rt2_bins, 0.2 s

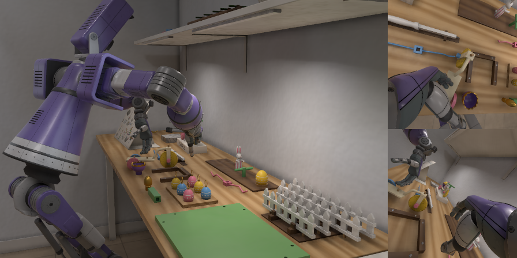R 399 -273 137, 35 24 -91, 74 53 42, 65, tips 15 7 124, 24 87 125, 6 87 125, -10 40 66. L 360 24 118, -78 -44 -45, -54 12 83, 83, tips 15 2 125, 21 -95 126, 4 -96 125, -13 -96 122. Base. Camera -693 -1308 476, 72 68 -17, 69 -73 0

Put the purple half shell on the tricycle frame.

0 128 128 128 128 128 128 83 128 128 128 128 128 128 128 128 128 128 128 128 115 124 128 123 110 107 35 128 128 128 128 128 128 128 128 128 128 128 128 128 128 128
